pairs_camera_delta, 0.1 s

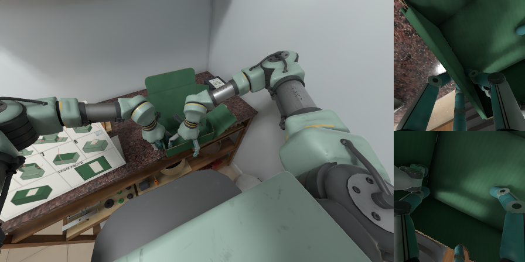R -59 67 643, -23 65 72, 93 -7 37, 125, tips 0 -70 147, 62 36 147, -61 35 146. L -170 66 631, 9 58 81, 90 -39 19, 3, tips 0 18 144, 5 -2 145, -5 -2 145. Base. Head -24 51. Camera 1391, 0 -62 -78

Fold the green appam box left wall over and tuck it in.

R: position x=-7 y=+6 z=-2 rotation rx=-3.1 ry=+0.1 rz=+1.0 grip=-15 thumb thumb_x=+0 thumb_y=+0 thumb_z=+0 index index_x=-5 index_y=-5 index_z=+2 middle middle_x=+0 middle_y=+0 middle_z=+0 | L: position x=+1 y=-1 z=+1 rotation rx=+0.3 ry=+0.3 rz=-0.2 grip=+31 thumb thumb_x=+0 thumb_y=-26 thumb_z=-16 index index_x=-34 index_y=+18 index_z=-34 middle middle_x=+34 middle_y=+18 middle_z=-34
